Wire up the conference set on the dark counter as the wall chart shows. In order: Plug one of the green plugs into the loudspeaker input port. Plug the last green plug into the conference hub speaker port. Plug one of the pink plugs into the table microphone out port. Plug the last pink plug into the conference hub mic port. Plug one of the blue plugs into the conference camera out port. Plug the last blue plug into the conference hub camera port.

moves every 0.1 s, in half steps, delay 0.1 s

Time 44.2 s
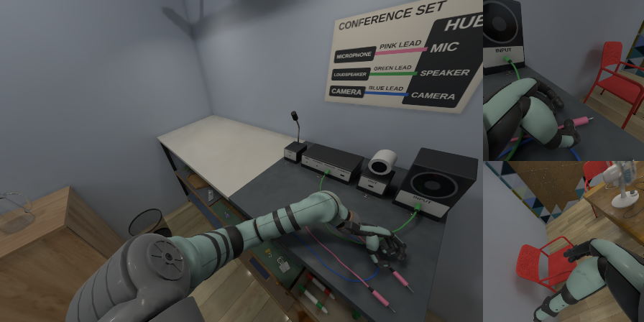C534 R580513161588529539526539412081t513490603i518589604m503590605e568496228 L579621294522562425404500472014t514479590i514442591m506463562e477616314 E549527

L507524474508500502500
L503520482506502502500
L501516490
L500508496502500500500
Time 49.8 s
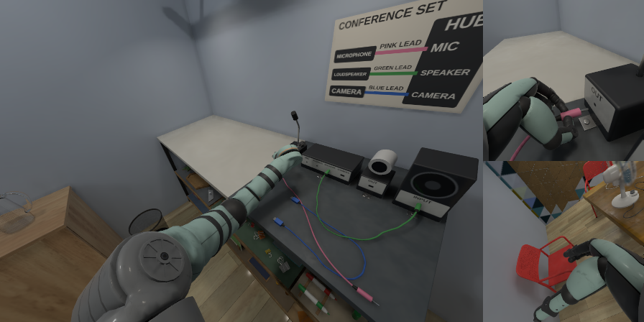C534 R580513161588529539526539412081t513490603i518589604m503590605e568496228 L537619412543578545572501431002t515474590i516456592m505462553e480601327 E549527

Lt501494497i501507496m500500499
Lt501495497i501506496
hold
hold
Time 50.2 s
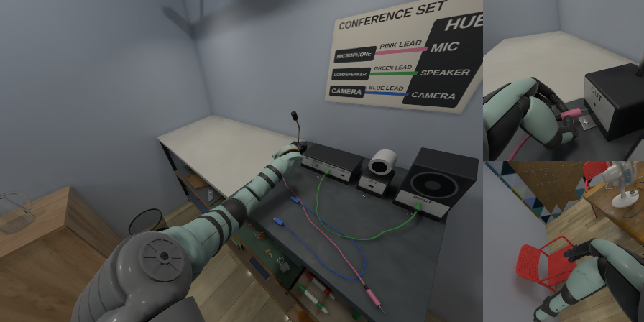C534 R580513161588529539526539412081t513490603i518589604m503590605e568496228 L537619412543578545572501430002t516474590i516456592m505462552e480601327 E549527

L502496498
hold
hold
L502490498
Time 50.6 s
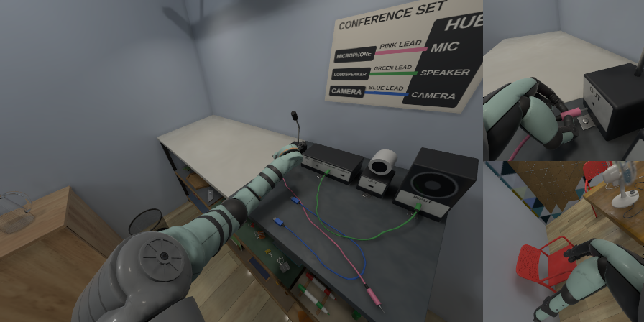C534 R580513161588529539526539412081t513490603i518589604m503590605e568496228 L537619412543578545572501430002t516474590i516456592m505462552e480601327 E549527

L504484500
L506488502
L506494504
L506494504
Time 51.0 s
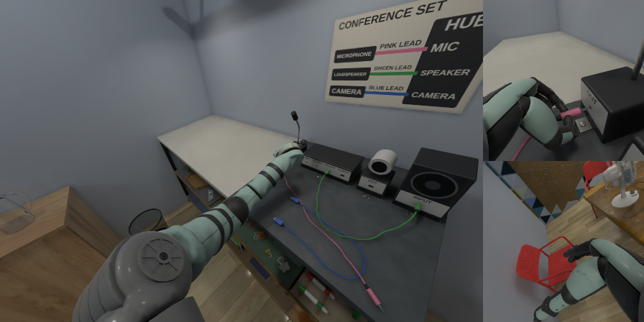C534 R580513161588529539526539412081t513490603i518589604m503590605e568496228 L539618413543578545572500430002t516474590i516456592m505462552e482599328 E549527

L506496504
hold
hold
hold
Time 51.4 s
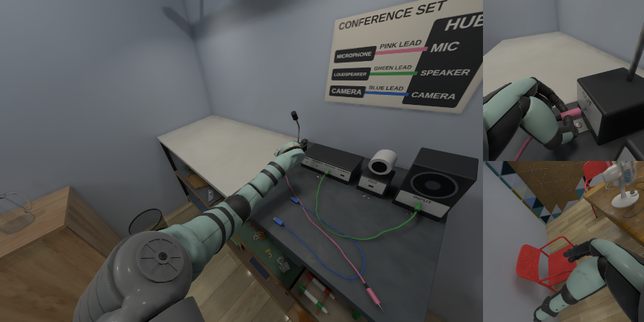C534 R580513161588529539526539412081t513490603i518589604m503590605e568496228 L540618414543578545572501430002t516474590i516455592m505462552e483598328 E549527

L502496502t500494497i502508495
L504498506t500493497
L506496506500498500500t500492496i502510494
L510496505500496500500t501490495i502511492
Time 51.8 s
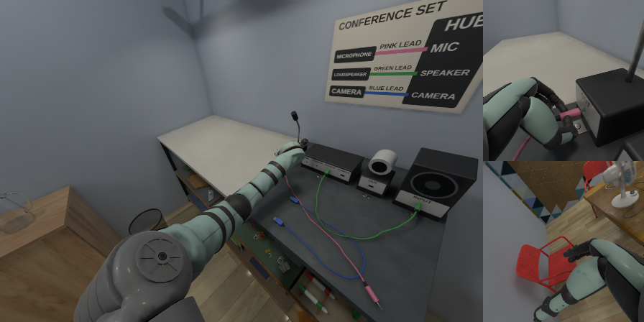C534 R580513161588529539526539412081t513490603i518589604m503590605e568496228 L540618415543578545572501431002t515474590i516455592m505462552e484597329 E549527

L512498505500494500500t502488494i503513491
L512498505500494500500t503486493i503515489
L512498507t503484492i503516488
L512496509t504483490i504518486
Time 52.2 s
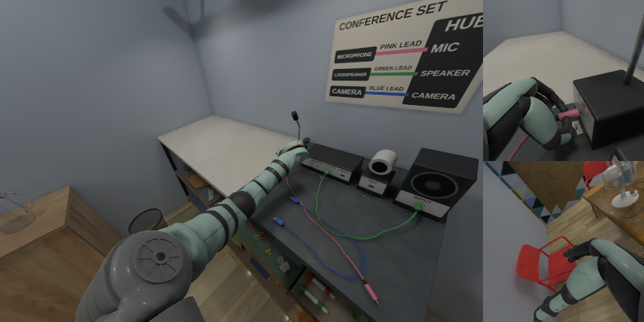C534 R580513161588529539526539412081t513490603i518589604m503590605e568497229 L542618416541578547575501433002t513473590i516455592m505462552e488595329 E549527

L514496509
L514498509
L512498507
hold
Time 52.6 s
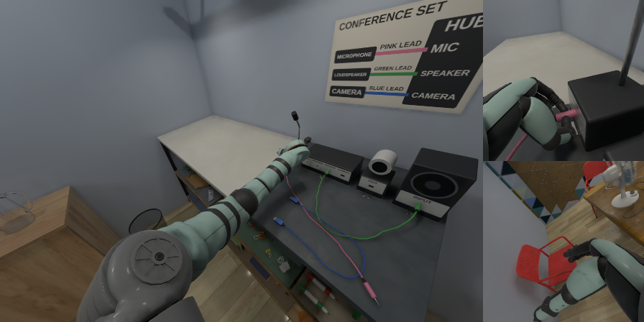C534 R581513161588529539526539412081t513490603i518589604m503590605e568497229 L543618417541578547575501433001t513473589i516455592m505462552e489593330 E549527

hold
hold
L504496500
L500496496
L498496494
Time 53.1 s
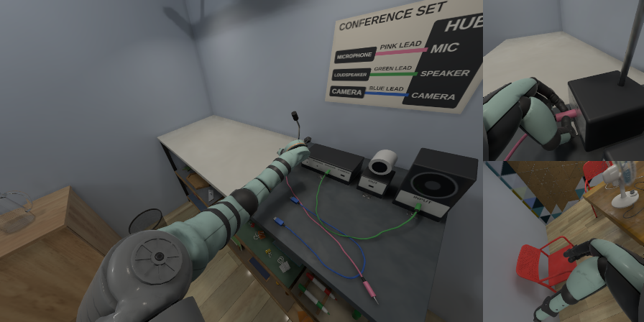C534 R581513161588529539526539412081t513490603i518589604m503590605e568497229 L543618417541578547575501433001t513472590i516455593m505462552e489594330 E549527

L498496494
hold
hold
hold
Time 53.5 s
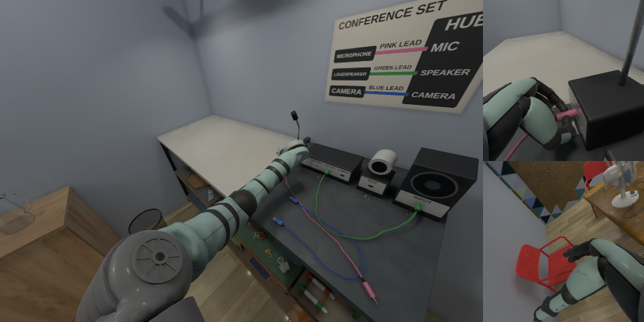C534 R580513161588529539526539412081t513490603i518589604m503590605e568496228 L542618416541578547575501433001t514473590i516455593m505462552e488594329 E549527

hold
Lt501491495i502510493
Lt499500500i500501500
Lt500501500i500499500
Lt500502500i500498500
Lt501503500i500498500
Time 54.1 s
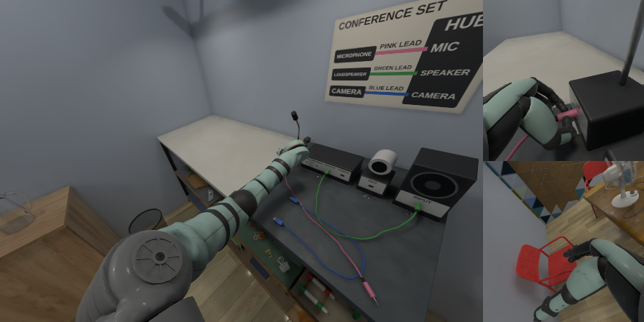C534 R580513161588529539526539412081t513490603i518589604m503590605e568496228 L542618416541578547575500433003t514474590i516453593m505462552e488594329 E549527

Lt500503500i500498500
Lt500507501i499489499m500501504
Li498488498m500502506
Lt500502500i499492499m500501507
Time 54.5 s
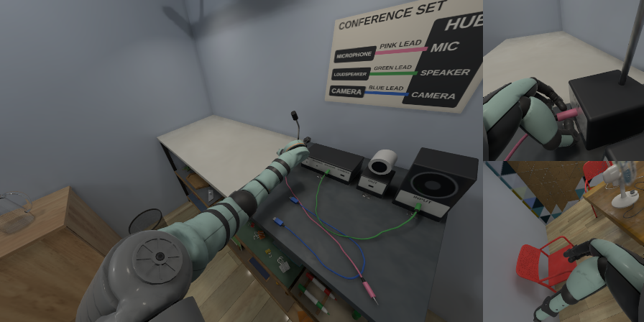C534 R580513161588529539526539412081t513490603i518589604m503590605e568496228 L542618416541578547575501433014t514480591i515444592m505464555e488594329 E549527

Lm500500505
L495486490500506498500m500499504
L487468475502518498500t500499500i500501500e454520501
L485456453502532498500m500500502
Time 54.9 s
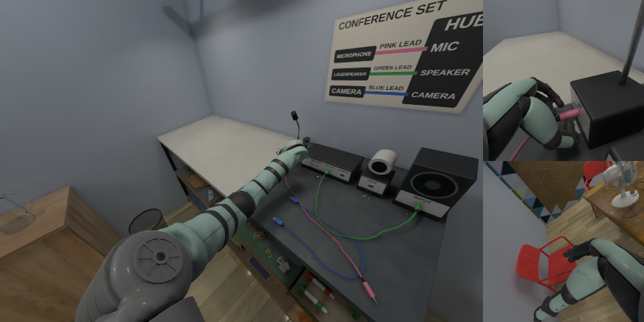C534 R580513161588529539526539412081t513490603i518589604m503590605e567496228 L541615414545578545570500429015t514480590i514442592m505463561e483597329 E549527

L488454429502548496500
L497460412502556494500
L507470404502558494500e421528484
L516480401502558494500e427518486
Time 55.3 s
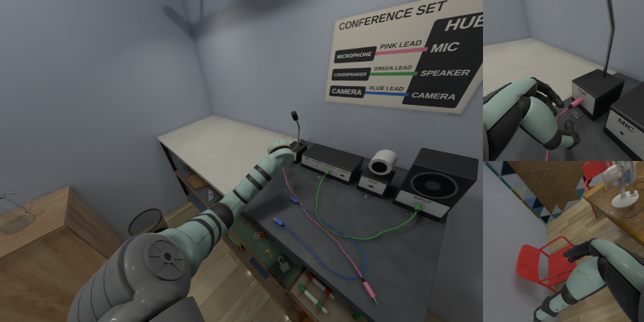C534 R580513161588529539526539412081t513490603i518589604m503590605e568496228 L540607396561575526538500408014t514479591i514442592m505464562e465606327 E549527

L520488401500556494500e437514486
L522492401500554494500e445508487
L524494401498554494500
L524496401498556494500
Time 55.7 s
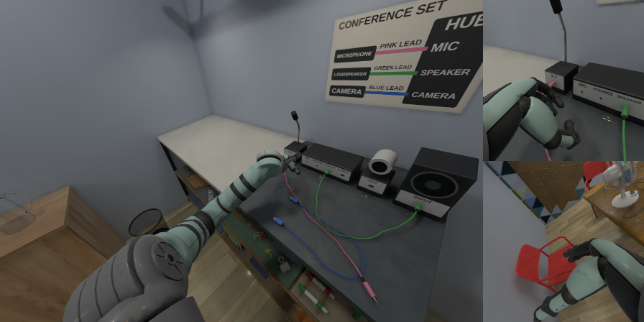C534 R580513161588529539526539412081t513490603i518589604m503590605e568496228 L544605373569572499498501400014t514479591i514442592m505464562e452608324 E549527

L524498401498556494500
L526500401496556494500
L526502401496556494500
L526502401496554494500
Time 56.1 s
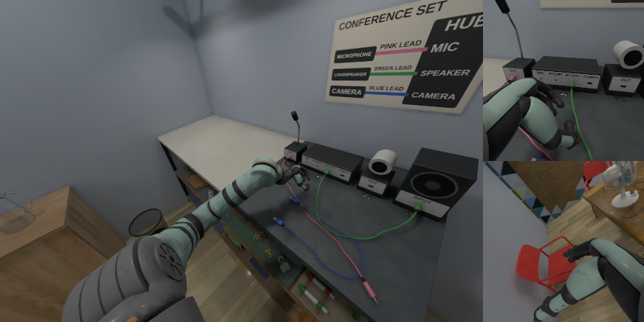C534 R580513161588529539526539412081t513490603i518589604m503590605e568497228 L549606351566569470458501409014t514479591i514442592m505464562e445607323 E549527

L526504401494554496500
L528506401494556496500e510500503
L528506401494556494500e520506501
L528510401494554496500e528506504
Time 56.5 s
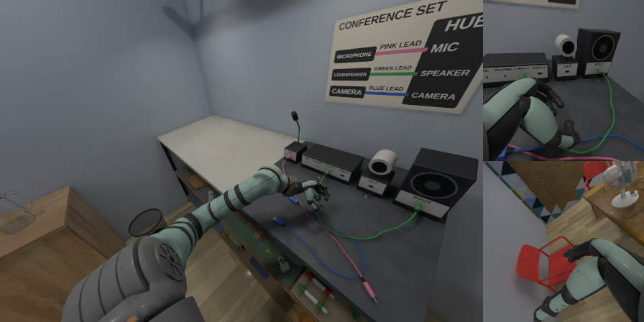C534 R580513161588529539526539412081t513490603i518589604m503590605e568497228 L553608328550566444425500434014t514479591i514442592m505464562e446608323 E549527

L528512401494554498500e536508504
L527514403494552496500
L527518405494550498500
L525522413494546498500
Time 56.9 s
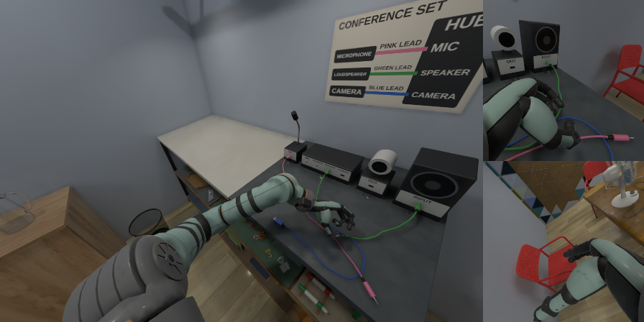C534 R580513161588529539526539412081t513490603i518589604m503590605e568496228 L557612306526562426406500467014t514479591i514442592m505464562e455610323 E549527

L520526427496538498500
L513526445498528500500
L508524460498518500500
L505516476498510500500
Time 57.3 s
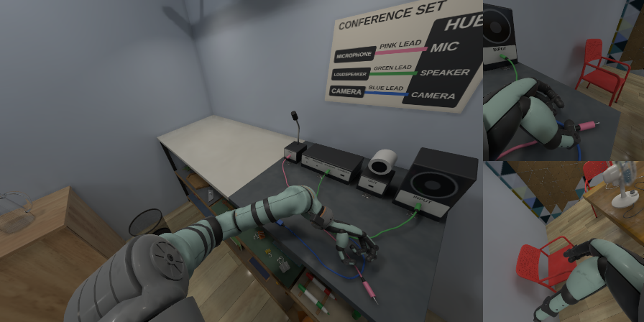C534 R580513161588529539526539412081t513490603i518589604m503590605e568496228 L559618293509560421401500489014t514479591i514442592m505464562e462612320 E549527

L501506490
hold
hold
L500496498
L500500492502502500500
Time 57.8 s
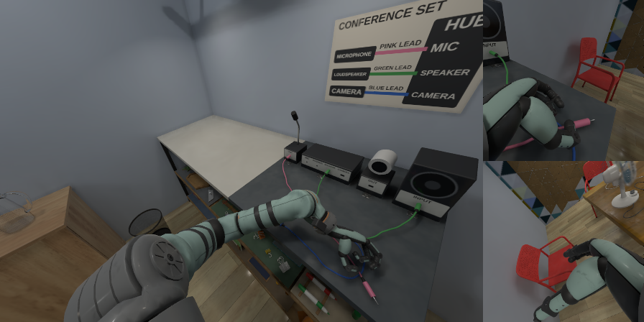C534 R580513161588529539526539412081t513490603i518589604m503590605e568496228 L560619292507560420400500491014t514479591i514442592m505464562e462613320 E549527

L501510480506502500500e507510488
L502518472508502500500
L502522472510502503500
L501522478508502502500
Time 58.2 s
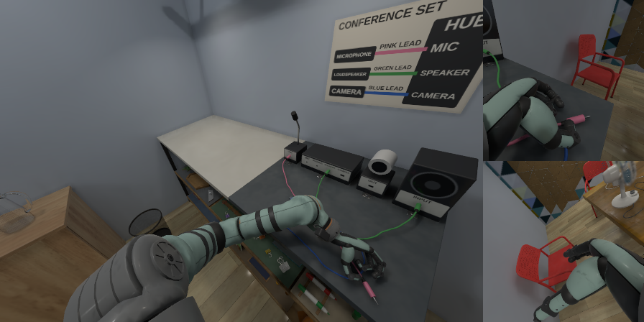C534 R580513161588529539526539412081t513490603i518589604m503590605e568496228 L560623287506564424400500492014t514479591i514442592m505464562e463615317 E549527

L501520486
L500514492502500500500
hold
hold
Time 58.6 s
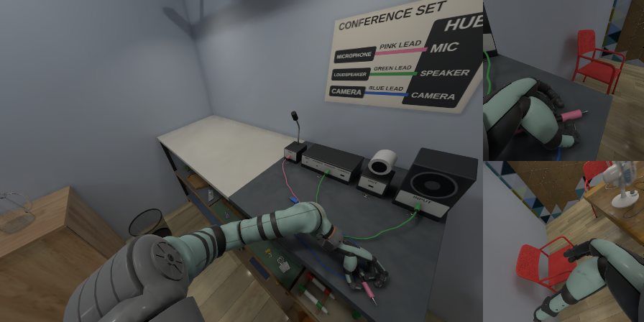C534 R580513161588529539526539412081t513490603i518589604m503590605e568497229 L560626286505566425400500493013t515479590i515443591m505464562e464616316 E549527

hold
hold
Li499500501
Lt500496500i500504500
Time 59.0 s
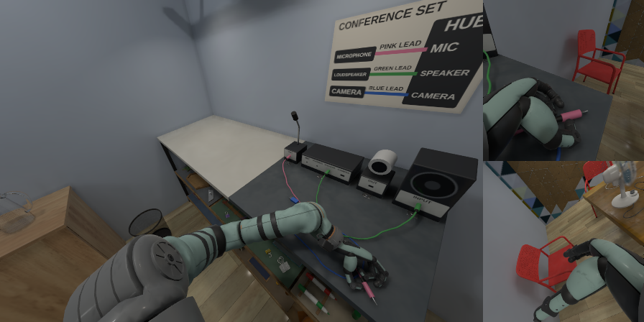C534 R581513161588529539526539412081t513490603i518589604m503590605e568497229 L560626286505566425400500493013t515479590i515443591m505464562e464616316 E549527

hold
Lt500496500i500504500
Lt499497500i500504501
Li500504501
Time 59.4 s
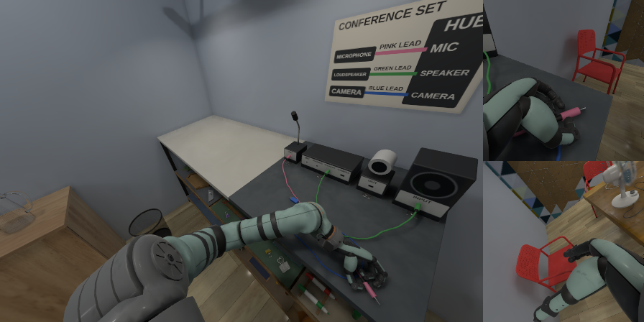C534 R580513161588529539526539412081t513490603i518589604m503590605e568497229 L560626286505566425400500493008t515476590i515447591m505464562e463616316 E549527

Lt499503500i500504501
Li500504501
Li500504500
Li500505500
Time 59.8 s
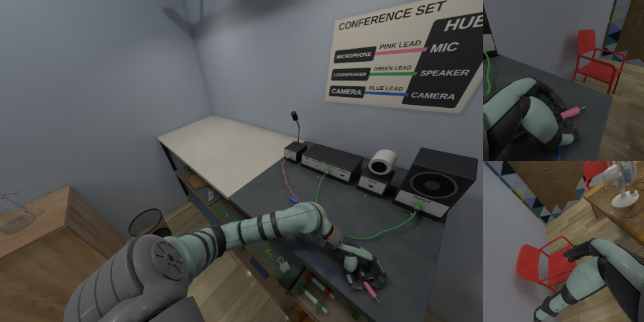C534 R580513161588529539526539412081t513490603i518589604m503590605e568497229 L560626286505566425400500493007t515477590i515451591m505464562e463616316 E549527

Li500505500
hold
Lt499500500i500499500
Lt500494498i501505497m500500499
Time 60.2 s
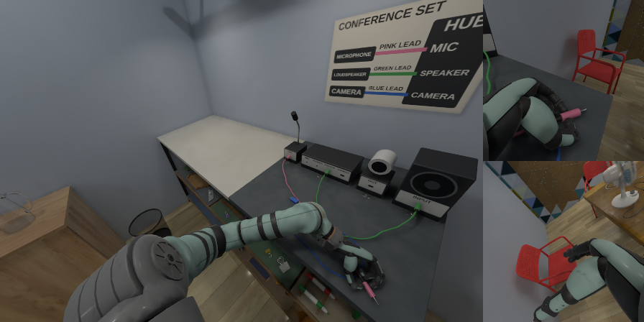C534 R580513161588529539526539412081t513490603i518589604m503590605e568497229 L560626286505566425400500493005t515477590i516455591m505464562e463616316 E549527

Lt500488496i502510494m500500497
Lt501485494i503512492
Lt501485494i503513492
L496488500500498500500t501485493i503514491m500500497
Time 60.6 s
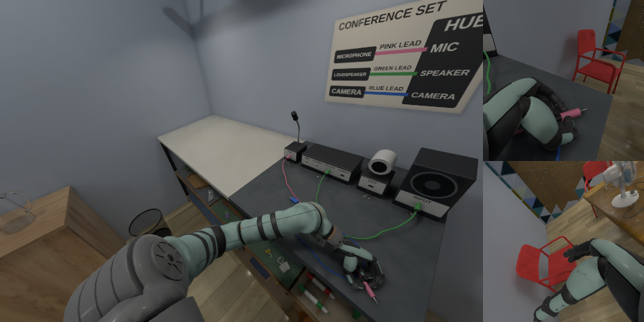C534 R580513161588529539526539412081t513490603i518589604m503590605e568497229 L560626286505566425400500493002t515474590i516456591m505463561e463616316 E549527

L496464506500496500500
L491440524500486500500t501486493i503513491m500500497
L483426545500470500500t501488495i502512493e475476525
L476430567502458500500i503512492m500500497e461478520
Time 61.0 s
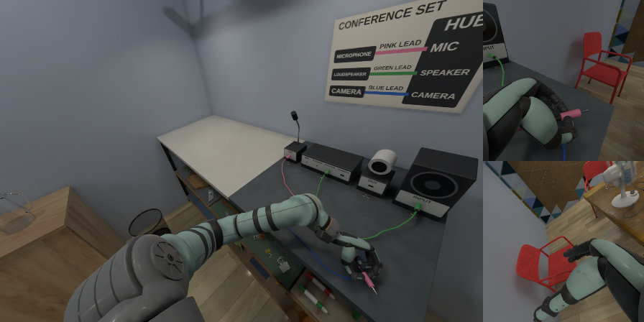C534 R580513161588529539526539412081t513490603i518589604m503590605e568496228 L558615292515567427402500480002t514474590i516456592m505463557e460612321 E549527

L471442581504448502500t502486493i503514490e453478517
L471454591504442502500t502484492i503515489m500500498e451480511
L469464594504440502500t503483491i504516488m500500498e456486504
L467470594504440502500m500500498
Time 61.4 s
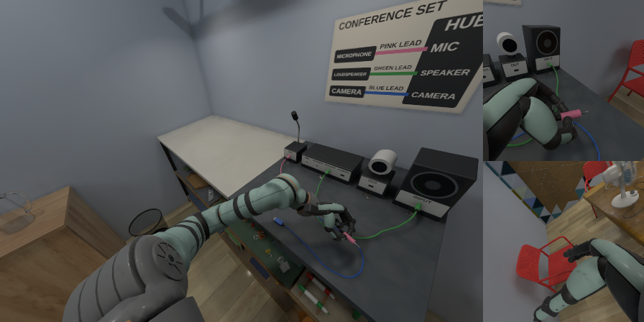C534 R580513161588529539526539412081t513490603i518589604m503590605e568496228 L554605312542569441419499442002t514474591i516456592m505463554e450607324 E549527

L467474594504440502500
L463476594504442504500
L461476592504444504500e486492503
L459478592504444504500
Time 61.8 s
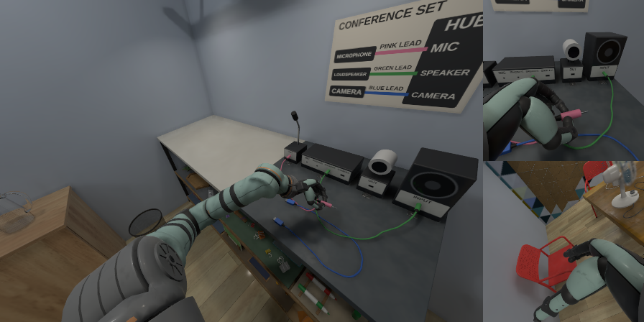C534 R580512161588529539526539412081t513490603i518589604m503590605e568496228 L547599335561571466452500413002t514474591i516456592m505463553e444604325 E549527

L457482592502446504500
L453482592502448504500
L449484589502450504500
L449486589502452504500
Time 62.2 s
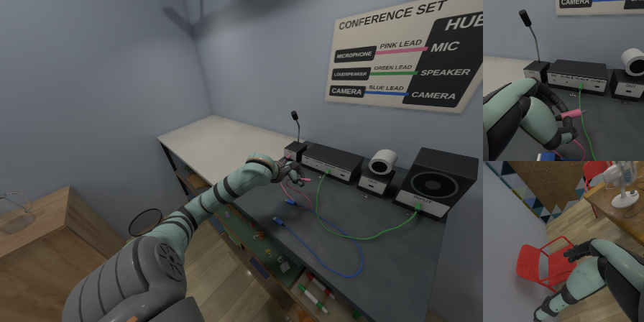C534 R580512161588529539526539412081t513490603i518589604m503590605e568496228 L538596357568573492489499401002t514474591i516456592m505463553e441601327 E549527

L449488589502454506500
L449490591502454506500
L451492591500454504500
L451496589500454504500
